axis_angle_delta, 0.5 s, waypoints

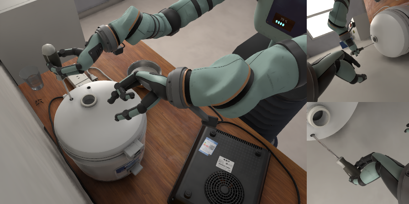R 747 -265 395, 74 -67 -10, 67 75 -3, 23, tips 12 20 105, 20 55 106, 4 55 105. L 723 -46 427, 85 -25 -47, 28 96 0, 15, tips 13 -20 104, 13 -59 105, 5 -37 62. Camera 834 185 778, -39 -45 -80, -76 65 1

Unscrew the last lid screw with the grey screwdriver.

right position: -0.4 -0.3 -0.3; rotation: 0.03 -0.02 1.00 21.4; gripper: 0.8; thumb: 0.4 1.8 -0.5; index: -0.1 -1.0 -0.3; middle: 0.1 -0.7 -0.3
left position: 0.1 -0.1 0.0; rotation: 0.79 0.58 0.20 0.1; gripper: 1.5; thumb: 0.0 0.0 0.0; index: 0.0 0.0 0.0; middle: 0.0 0.0 0.0
